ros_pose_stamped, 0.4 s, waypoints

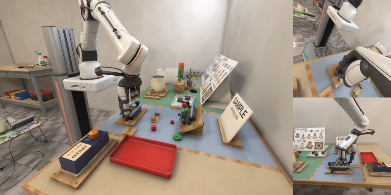R 488 -296 69, -2 -1 -100, -56 83 0, 15, tips 21 47 176, 35 82 178, 8 84 178, -14 61 79, -31 59 72. Base. Camera 774 -805 340, -31 89 -34, 95 32 -3
pose: {position: {x: 0.4876, y: -0.2961, z: 0.0690}, orientation: {x: 0.294, y: -0.956, z: 0.003, w: 0.010}}
gripper: {position: 0.0147}
thumb: {thumb_x: 0.0206, thumb_y: 0.0471, thumb_z: 0.1761}
index: {index_x: 0.0347, index_y: 0.0823, index_z: 0.1785}
middle: {middle_x: 0.0085, middle_y: 0.0839, middle_z: 0.1782}
ring: {ring_x: -0.0145, ring_y: 0.0610, ring_z: 0.0794}
little: {little_x: -0.0312, little_y: 0.0591, little_z: 0.0721}
base: {forward: 0.0000, left: 0.0000, turn_left: 0.000}

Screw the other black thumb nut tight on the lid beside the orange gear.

pose: {position: {x: 0.4891, y: -0.2979, z: 0.0714}, orientation: {x: 0.519, y: -0.855, z: 0.001, w: 0.002}}
gripper: {position: 0.0222}
thumb: {thumb_x: 0.0205, thumb_y: 0.0424, thumb_z: 0.1760}
index: {index_x: 0.0342, index_y: 0.0866, index_z: 0.1788}
middle: {middle_x: 0.0086, middle_y: 0.0881, middle_z: 0.1787}
ring: {ring_x: -0.0148, ring_y: 0.0615, ring_z: 0.0790}
little: {little_x: -0.0304, little_y: 0.0586, little_z: 0.0721}
base: {forward: -0.0001, left: 0.0000, turn_left: 0.000}
